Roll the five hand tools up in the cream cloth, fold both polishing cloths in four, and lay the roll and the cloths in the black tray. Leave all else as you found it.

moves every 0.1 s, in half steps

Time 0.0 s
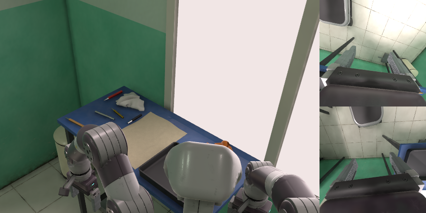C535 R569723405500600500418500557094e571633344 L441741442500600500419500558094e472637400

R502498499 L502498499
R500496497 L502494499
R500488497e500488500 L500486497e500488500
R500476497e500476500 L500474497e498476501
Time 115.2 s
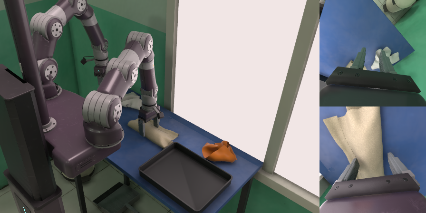C535 R492759564500600500432500427085e484637540 L433730613500600500522500597041e416612582

R500510497502502499500
R500508497
R499508498
R499508498
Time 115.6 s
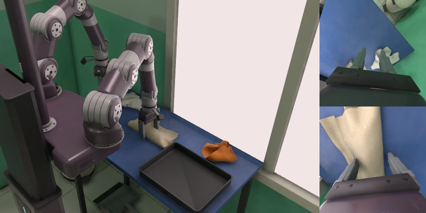C535 R492762564500600500431500427085e484639541 L433730613500600500522500597041e416612582

R499506498
R500504497
hold
hold
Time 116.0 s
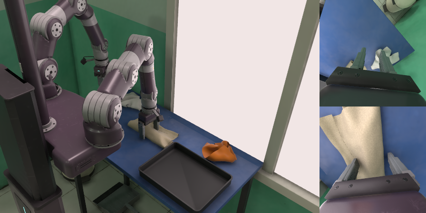C535 R492763564500600500431500427085e484640541 L433730613500600500522500597041e416612582

hold
R499500498500500500495
hold
R499498496501500502497
hold
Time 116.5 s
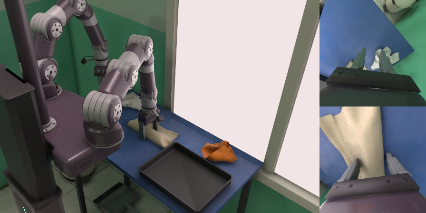C535 R492763564500600500431500427077e484640541 L433730613500600500522500597041e416612582

R500498497500500500495
hold
hold
hold
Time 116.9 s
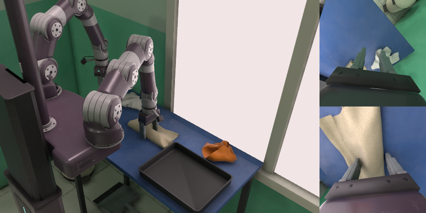C535 R492763563500600500431500427072e484640541 L433730613500600500522500597041e416612582

R498500497500500500495
hold
R500498497500500500496
hold
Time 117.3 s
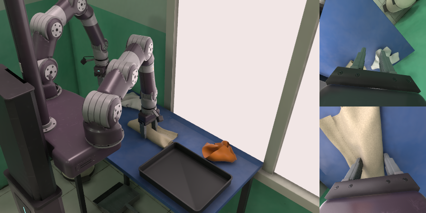C535 R492763563500600500431500427063e484640541 L433730613500600500522500597041e416612582

R500498497500500500495
hold
R499498498500500500497
hold
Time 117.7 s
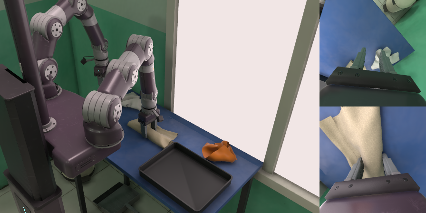C535 R492763563500600500431500427055e484640541 L433730613500600500522500597041e416612582

hold
hold
R500500497500500500495
hold
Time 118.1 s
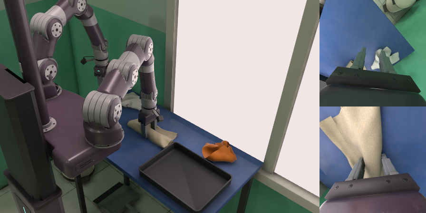C535 R492763563500600500431500427050e484641541 L433730613500600500522500597041e416612582

R499498496500500500497
hold
hold
hold
R499498498500500500495
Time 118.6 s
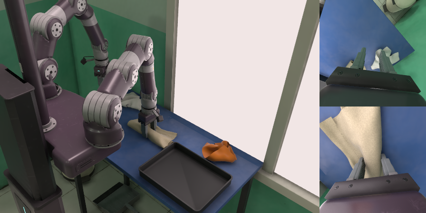C535 R492763563500600500431500427047e484640541 L433730613500600500522500597041e416612582

hold
R500500497503500500497
hold
R500498497500500500495
